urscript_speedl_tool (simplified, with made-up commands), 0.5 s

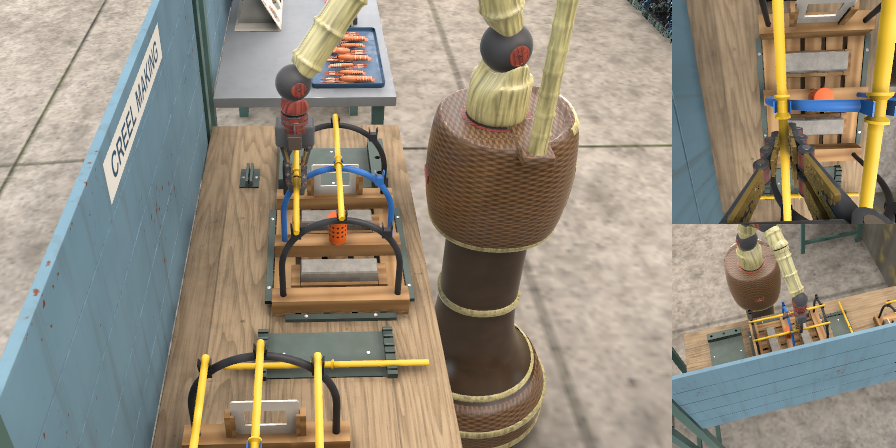R -88 1054 1519, 0 100 0, 100 0 4, 12. Base. Camera 1324, 1 61 79, 100 -1 0

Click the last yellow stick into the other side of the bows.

speedl(in_tool([0.000, 0.000, 0.000, 0.00, 0.00, 0.00]), a=5)
rq_move(192)
set_base([0.000, 0.000, 0.000])
